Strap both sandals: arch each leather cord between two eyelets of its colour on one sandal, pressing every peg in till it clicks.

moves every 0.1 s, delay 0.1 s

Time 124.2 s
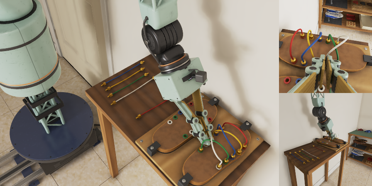C549 R549673354541577452425500434002e484495412

R502514499
R503514498
R503514497
R503514496
R501514496
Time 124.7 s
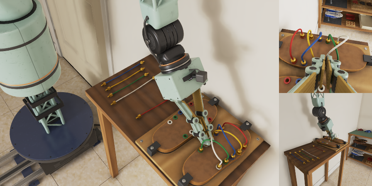C549 R549673354541577452424499435002e484495413

hold
R501514497
R502514498
hold
hold
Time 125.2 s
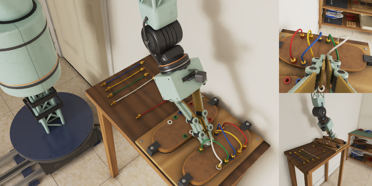C549 R549673354542577452425500434002e484496412

R500507499
R499500500
R499498501
R499497501
hold
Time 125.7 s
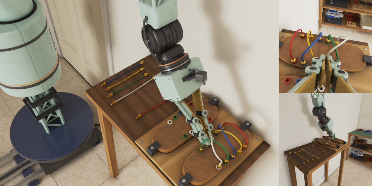C549 R548673354541578452425500434002e483495412

hold
R500500500
R499502500500500500510
R499502501500500500507
hold
